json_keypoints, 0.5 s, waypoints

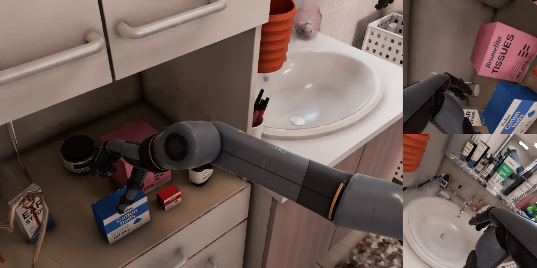R 476 54 338, 0 0 -100, 100 0 0, 96, tips 17 -13 122, 29 106 124, 6 107 125, -18 107 121. L 615 745 130, 16 58 -80, -99 6 -15, 80, tips 17 2 124, 28 -95 125, 6 -95 125, -13 -40 67. Camera 112 918 681, 60 -47 -64, -62 -78 -1
{"right": {"points": [476.2, 53.9, 457.8, 418.2, 54.0, 337.8, 534.2, 53.9, 337.8], "thumb": [16.8, -12.7, 121.9], "index": [29.1, 105.9, 123.5], "middle": [5.6, 107.0, 124.6], "ring": [-18.0, 106.8, 121.1]}, "left": {"points": [595.8, 675.0, 225.8, 565.4, 748.0, 122.6, 664.3, 742.2, 138.0], "thumb": [16.9, 1.9, 123.8], "index": [28.0, -94.8, 125.1], "middle": [5.6, -95.1, 124.7], "ring": [-13.1, -40.1, 66.5]}}

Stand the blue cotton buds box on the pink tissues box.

{"right": {"points": [475.6, 53.8, 458.1, 417.5, 54.0, 338.2, 533.5, 53.9, 338.1]}, "left": {"points": [597.4, 675.4, 215.1, 567.3, 748.6, 111.9, 666.2, 742.8, 127.7], "thumb": [16.3, 1.6, 123.6], "index": [28.5, -94.9, 125.1], "middle": [5.6, -94.7, 124.7], "ring": [-13.1, -40.1, 66.6]}}
